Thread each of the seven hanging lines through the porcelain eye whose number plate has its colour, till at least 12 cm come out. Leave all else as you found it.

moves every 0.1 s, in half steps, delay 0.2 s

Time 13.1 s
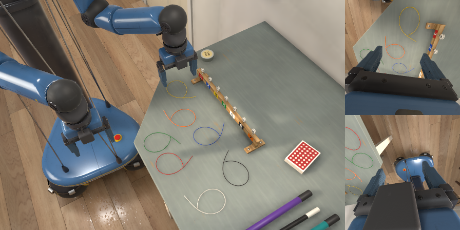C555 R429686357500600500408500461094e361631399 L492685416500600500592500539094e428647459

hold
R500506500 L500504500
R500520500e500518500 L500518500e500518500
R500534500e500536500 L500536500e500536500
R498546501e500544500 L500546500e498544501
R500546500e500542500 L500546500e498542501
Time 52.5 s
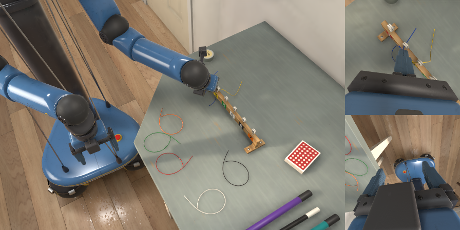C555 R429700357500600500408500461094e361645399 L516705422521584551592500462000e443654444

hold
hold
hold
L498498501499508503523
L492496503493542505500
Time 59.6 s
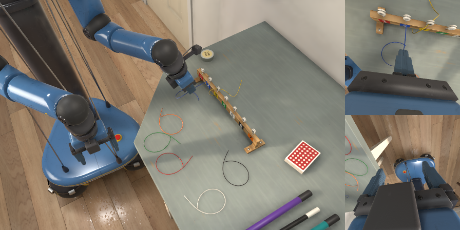C555 R429700357500600500408500461094e361645399 L502703417530594516546500411000e425661459

L516502509501498497500
L522506509505490490500
L529510510509482484500
L533508513512476481500
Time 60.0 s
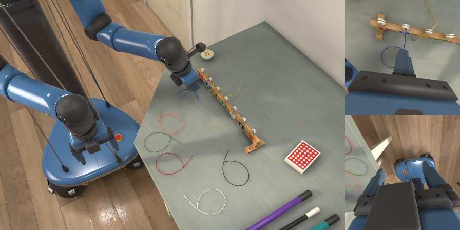C555 R429700357500600500408500461094e361645399 L506703419531594516546500411000e426661459

L532504516514474480500
L525500516515478482500
L520496514513482484500
L512498508507490491500
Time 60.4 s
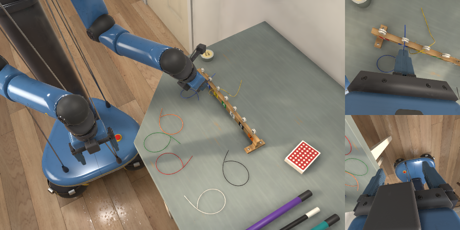C555 R429700357500600500408500461094e361645399 L513705422540586532562500422000e429660456

hold
hold
hold
L500498500500500500540
L500498500500500500540
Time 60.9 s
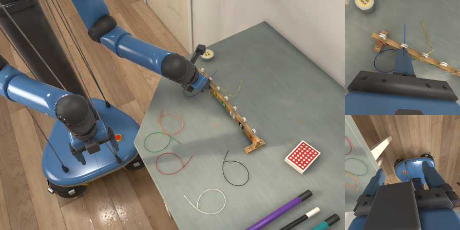C555 R429700357500600500408500461094e361645399 L515705424543582538567500426000e430660454

L500500500500500500540
L498500501500500500540
hold
hold
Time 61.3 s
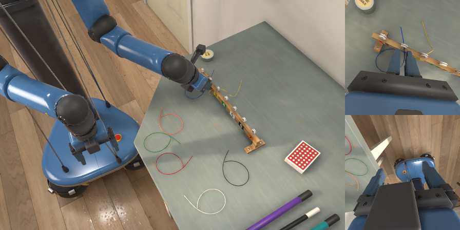C555 R429700357500600500408500461094e361645399 L515705424543582538567500426023e430660454

hold
hold
L506496504497504503500
L516488513492514512500
L523484521487520518500
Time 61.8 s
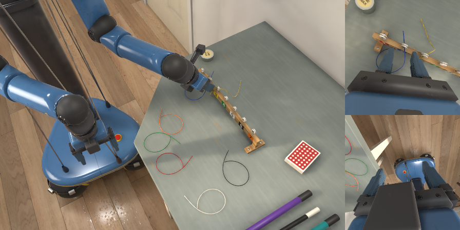C555 R429700357500600500408500461094e361645399 L515705424543582538567500426042e430660454

L524484523487522518500
L523488521487522518500
L523494521487522518500
L517498517490518514500
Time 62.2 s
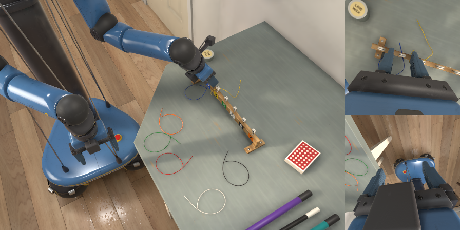C555 R429700357500600500408500461094e361645399 L519702427538588528558501419042e432660457

hold
L501498502499502503500
hold
hold
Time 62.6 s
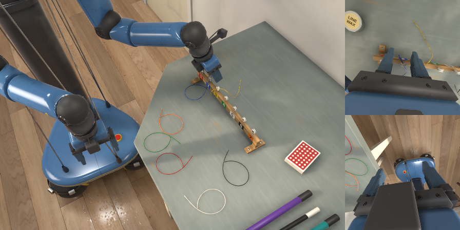C555 R429700357500600500408500461094e361645399 L523701431531594516546500411042e435659458

L498500501500500500460
L500500500500500500460
L500500500500500500460
hold
L498500501500500500462
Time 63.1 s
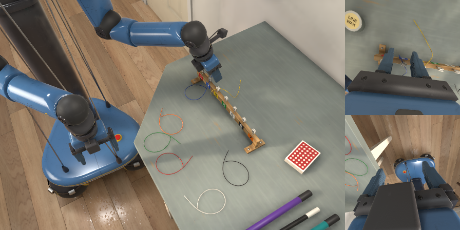C555 R429700357500600500408500461094e361645399 L523701431530594515545500411042e435659458

hold
hold
hold
hold
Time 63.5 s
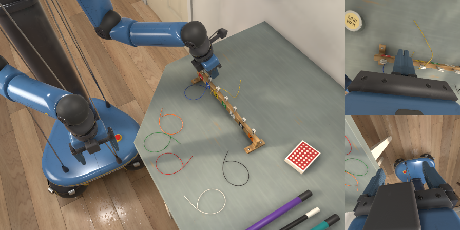C555 R429700357500600500408500461094e361645399 L523701431530594515545500411000e435659458

hold
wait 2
L503500501
L518500508
L537502518
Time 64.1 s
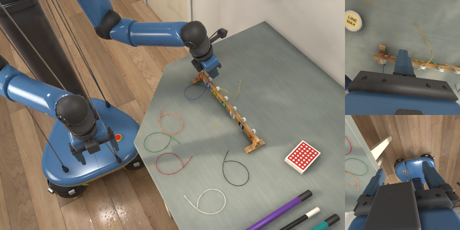C555 R429700357500600500408500461094e361645399 L523701431530594515545500411000e435659458

L559512527
L572524533
L577532535
L575538534
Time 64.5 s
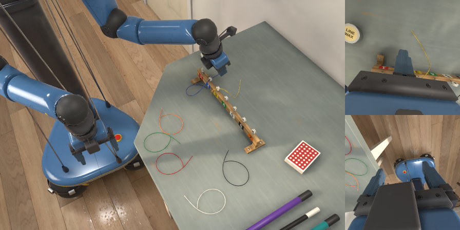C555 R429700357500600500408500461094e361645399 L533703435530594515545500411000e441658457

L567538531
L559532527499500498534
L542522521
L526512514
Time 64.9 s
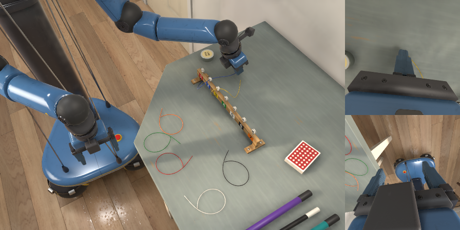C555 R429700357500600500408500461094e361645399 L549712442530594515545500411000e453653456

L514504508
L508498504
hold
L501498502
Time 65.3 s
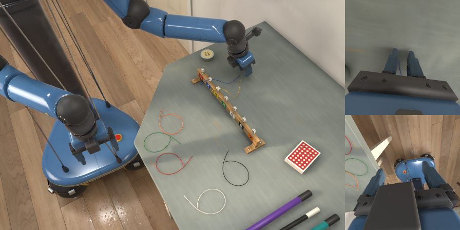C555 R429700357500600500408500461094e361645399 L554714445530594515545500411033e460649457

hold
hold
hold
L491474488500500500479
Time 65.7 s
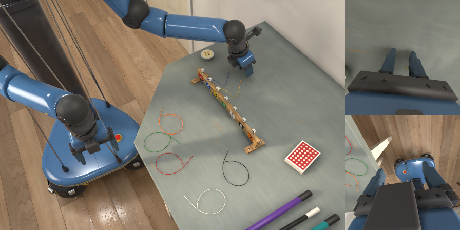C555 R429700357500600500408500461094e361645399 L555714445530594515545500411034e460649457

L481448471501500502500
L461438442498498505500
L443440415495498508500
L433450399495498508500
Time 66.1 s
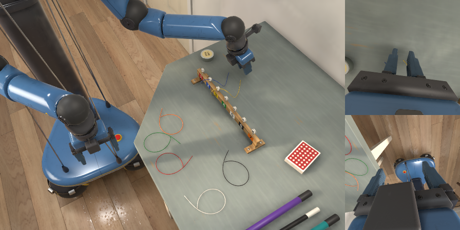C555 R429700357500600500408500461094e361645399 L553708442530594515545500411026e458650456

L428462392495496510500
L427472390493496511500
L427478388493498511500
L425486389493498511500
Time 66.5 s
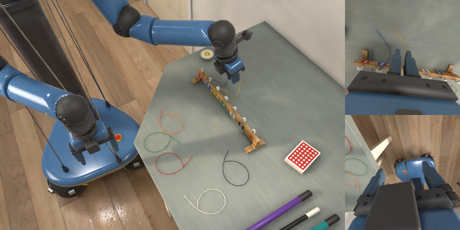C555 R429700357500600500408500461094e361645399 L538697422524596512547499412013e453651449

L425490389493498511500
L425494389493498511500
L425498389495496510500
L426506387493496511500
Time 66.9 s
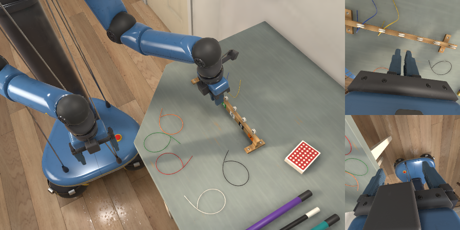C555 R429700357500600500408500461094e361645399 L520694395516598508549499413013e450650441

L427514388493498511500
L426522391493498511500
L430532396493498511500
L439548410493498511500
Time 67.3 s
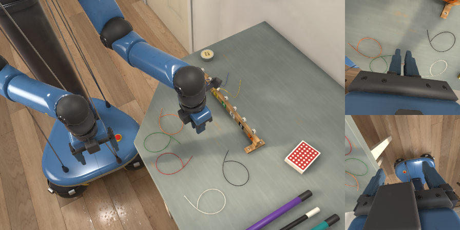C555 R429700357500600500408500461094e361645399 L503696370508600504551500414013e448646430

L452560428493498509500
L471554457494498507500
L489538483496498506500
L499520496
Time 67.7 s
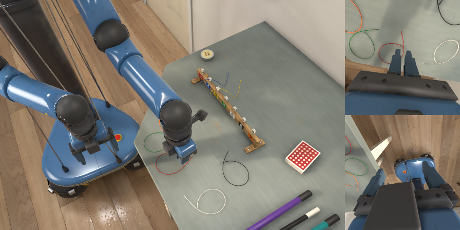C555 R429700357500600500408500461094e361645399 L490707352501600501552500415013e447640419

hold
L501500502
hold
L500502500
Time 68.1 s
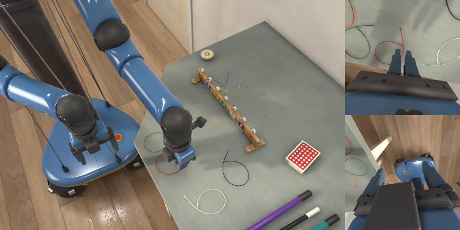C555 R429700357500600500408500461094e361645399 L490711351499600499553500415013e447638417

L497514497
L492524495
L491530493
L491528493500498500500
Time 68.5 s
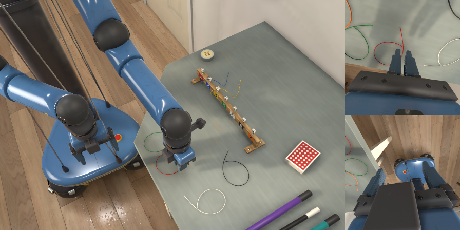C555 R429700357500600500408500461094e361645399 L489713351499600499553500415013e448638417

L493520494
L497512497
hold
hold
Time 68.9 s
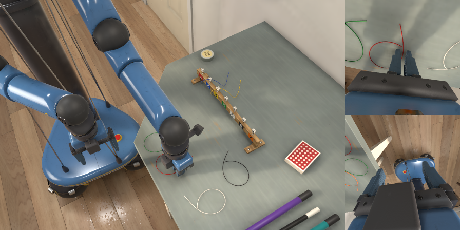C555 R429700357500600500408500461094e361645399 L488718349498600500554501416013e448636414

L501502502
L501502502500500500487
hold
hold
hold
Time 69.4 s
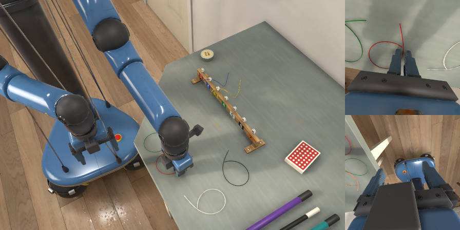C555 R429700357500600500408500461094e361645399 L488719349499600499554500416013e448636414

hold
hold
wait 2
L503482503502506495500
L508458505505512490500
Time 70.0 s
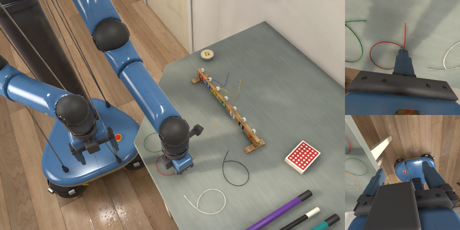C555 R429700357500600500408500461094e361645399 L488719349499600499554500416000e448636414

L514424510509518484500
L519400516513524478500
L517388523514528474500
L512388534511532472500
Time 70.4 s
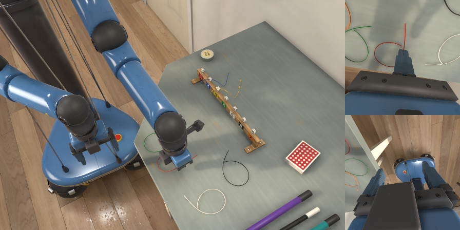C555 R429700357500600500408500461094e361645399 L489712350504600502548500412000e445639417

L504396550509534473500
L494404564509534473500
L482418579506534476500
L472434591503532480500
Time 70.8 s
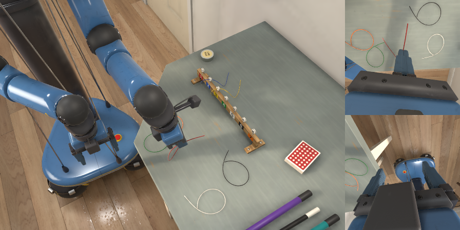C555 R429700357500600500408500461094e361645399 L492685358528596506524499403000e439646423

L463450601503530484500
L459464607503530486500
L458478611502526489500
L457486614501522491500
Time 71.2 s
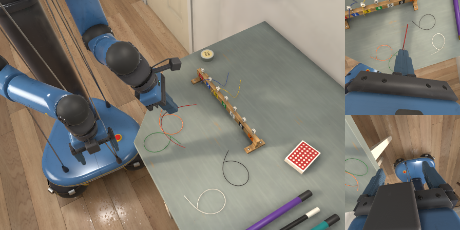C555 R429700357500600500408500461094e361645399 L487670377544590499499499400000e429656440

L459496613500518494500
L461508615500514496500
L470524616501504497500
L483542609503492501500
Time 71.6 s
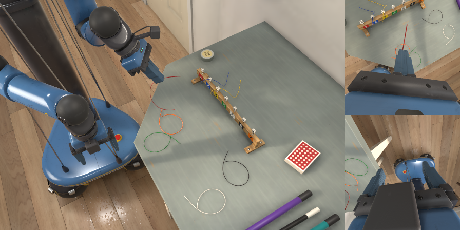C555 R429700357500600500408500461094e361645399 L479667399549587491483499401000e416662464

L508564585503476508500
L533582556502458512500
L553590527501448515500
L563590504499444515500
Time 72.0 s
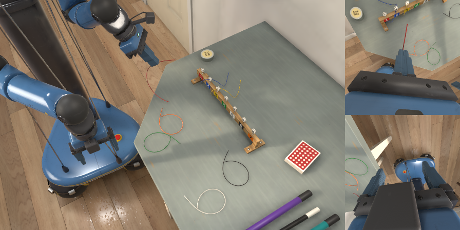C555 R429700358500600500408500461094e361645399 L475676425548587493487500401000e402661484

L566584493499446513500
L559574491498450511500
L543552490496462508500
L527528492497478503500
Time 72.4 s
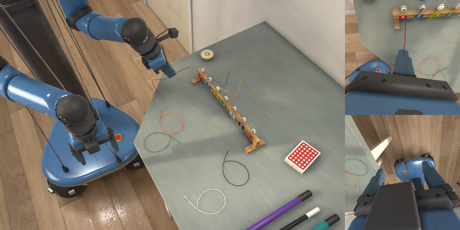C555 R429700357500600500408500461094e361645399 L487696428537592511527500404000e409662474

L511512496498490501500
L502502499
hold
hold
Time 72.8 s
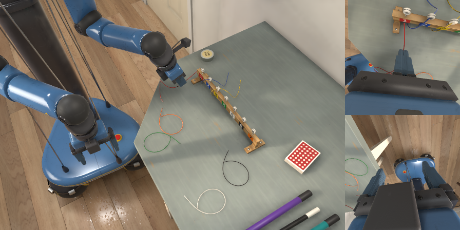C555 R429700357500600500408500461094e361645399 L494704426530594516546500411000e416663467

hold
L474506486500502500500
L445512471
L432516466500504500500
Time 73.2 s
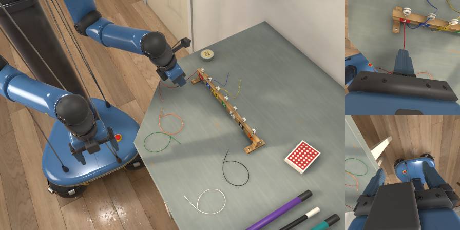C555 R429700357500600500408500461094e361645399 L494704426531594516546500411000e416663467

L434516467
L458512479500504500500
L489506493498504501500
L529498515499504503500
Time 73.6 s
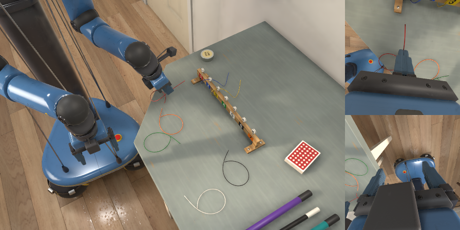C555 R429700357500600500408500461094e361645399 L481707420531594515544500410000e412662471

L561492533501506502500
L569490536
L561490533500504500500
L535494521
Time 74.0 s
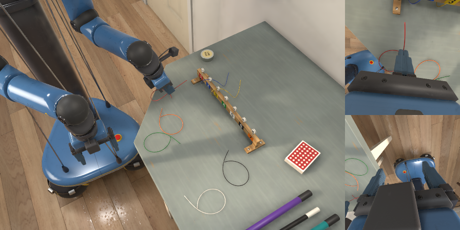C555 R429700357500600500408500461094e361645399 L486707422531594514540500408000e412663471

hold
hold
hold
hold
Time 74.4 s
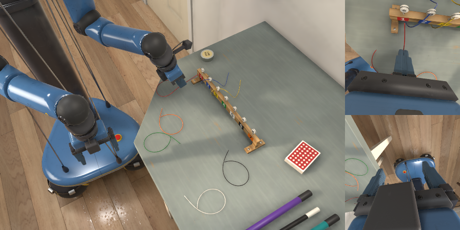C555 R429700357500600500408500461094e361645399 L494706427531594513539500408000e414663468

L511496507499496498500
L521492511499494498500
L519494510500494500500
L514496508
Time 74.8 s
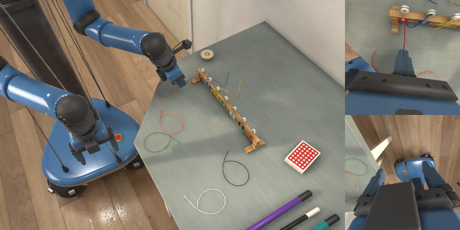C555 R429700357500600500408500461094e361645399 L495705427532594514540500408000e414663468

L514498510500500500500
L517498511501498497500
L523500511505488490500
L530504512509478484500
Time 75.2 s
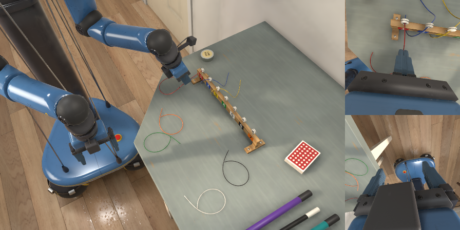C555 R429700357500600500408500461094e361645399 L499705429531594514542500409000e416662467

L533504513512474481500
L533500515514472480500
L528496517515474482500
L520494514512478485500
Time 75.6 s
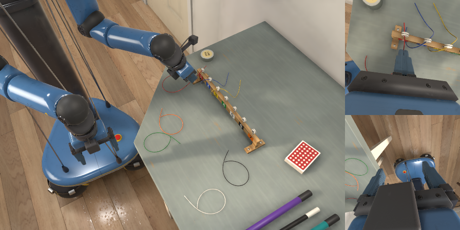C555 R429700357500600500408500461094e361645399 L505705432538589525554500416000e419662465

L509496507507488491500
L503496503
hold
hold
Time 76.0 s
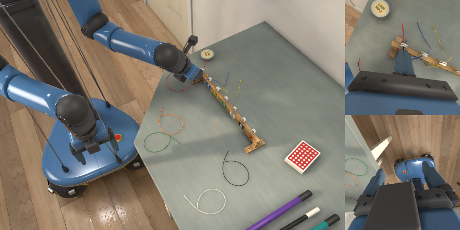C555 R429700357500600500408500461094e361645399 L510705435542582538567500426000e422662462

hold
L500500500500500500540
L500500500500500500540
L500500500500500500540
L498500501500500500540
L498500501500500500540
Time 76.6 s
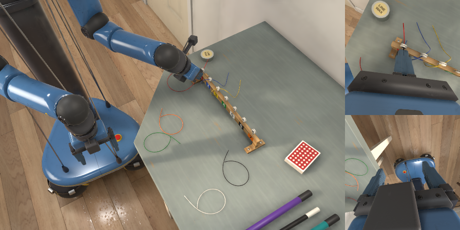C555 R429700357500600500408500461094e361645399 L510704435543582538567500426000e422662462

L500498500500500500529
hold
hold
L501500502498500501500
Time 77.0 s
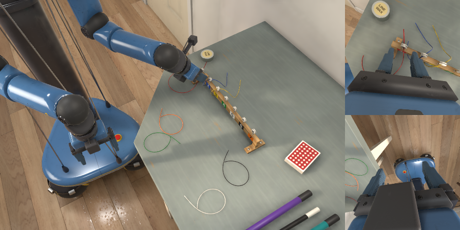C555 R429700357500600500408500461094e361645399 L510704435543582538567500426042e422662462

L510494511495508508500
L518486519488518515500
L523484521487522518500
L524488523487524518500
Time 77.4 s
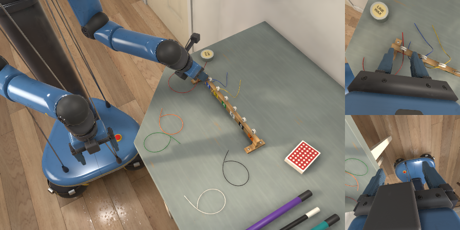C555 R429700357500600500408500461094e361645399 L511703436541585534563501423042e423662462

L523492521487524518500
L520496520487520518500
L511498513493512511500
hold
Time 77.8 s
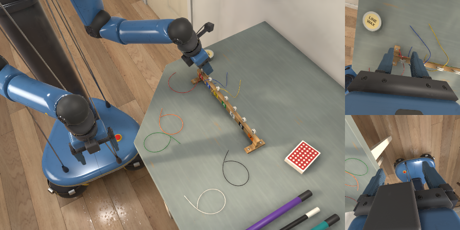C555 R429700357500600500408500461094e361645399 L516701441533593519549500413042e425662463

L500500500500500500500
hold
L498498501500500500460
L498500501500500500460
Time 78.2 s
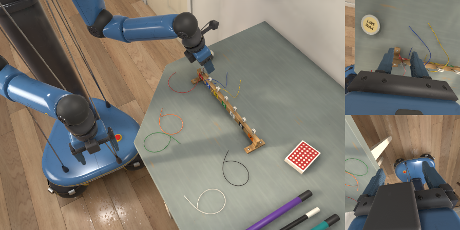C555 R429700357500600500408500461094e361645399 L517701442531594516545500411042e427661463

L500500500500500500460
hold
L500498500500500500460
hold
hold
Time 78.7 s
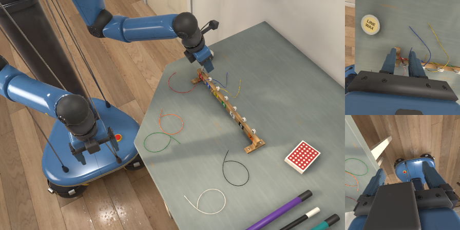C555 R429700357500600500408500461094e361645399 L517701442531594515545500411025e427661463

hold
hold
hold
hold
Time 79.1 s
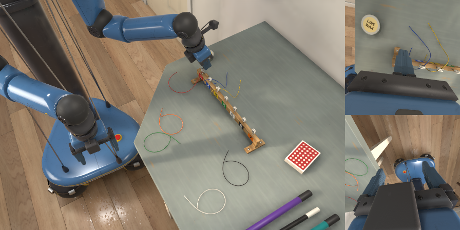C555 R429700357500600500408500461094e361645399 L517701442531594515545500411000e427661463

hold
L517502511
L537504520
L557514528
L571526531
L576534532
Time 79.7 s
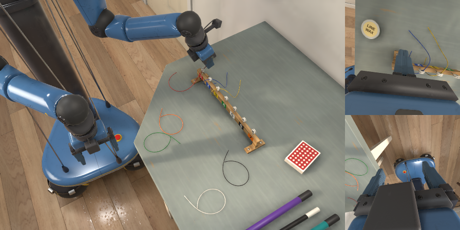C555 R429700357500600500408500461094e361645399 L521702444530594516545500411000e430661463

L574538532
L567538531
L557534528499500498534
L542524521
